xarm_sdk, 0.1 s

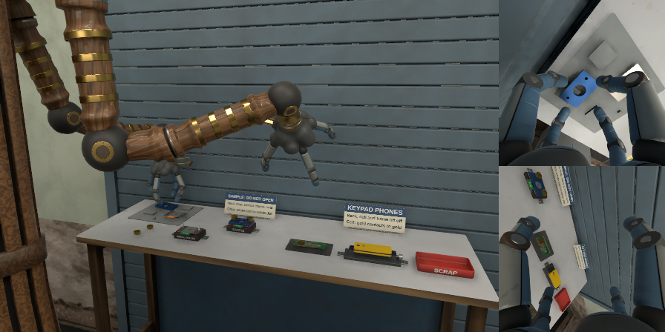R 610 -421 350, 73 34 -59, 64 -63 43, 195, tips 0 -110 179, 109 0 179, 0 109 179, -109 0 179. L 629 272 54, 0 0 -100, 35 -94 0, 80, tips 0 50 179, 50 0 179, 0 -50 179, -50 0 179. Base. Camera -328 -1056 571, 73 65 -23, 66 -75 0
right.set_servo_cartesian([609.7, -420.5, 350.1, 143.8, -42.9, 71.8])
right.set_gripper_position(850)
right.move_thumb(0.0, -109.6, 178.9)
right.move_index(109.4, 0.0, 179.0)
right.move_middle(0.0, 109.4, 179.0)
right.move_ring(-109.4, 0.0, 179.0)
left.set_servo_cartesian([628.9, 271.6, 54.2, 179.7, -0.1, 20.6])
left.set_gripper_position(347)
left.move_thumb(0.0, 49.7, 178.8)
left.move_index(49.6, 0.0, 179.0)
left.move_middle(-0.2, -49.8, 178.7)
left.move_ring(-49.6, 0.0, 179.1)
base.move(0.0, 0.0, 0.0)

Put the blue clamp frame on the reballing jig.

right.set_servo_cartesian([609.3, -420.6, 350.3, 143.7, -42.9, 71.9])
left.set_servo_cartesian([629.3, 275.2, 42.6, 179.8, 0.0, 23.1])
left.move_thumb(0.0, 48.9, 178.8)
left.move_middle(-0.2, -50.0, 178.7)
left.move_ring(-49.7, 0.0, 179.1)
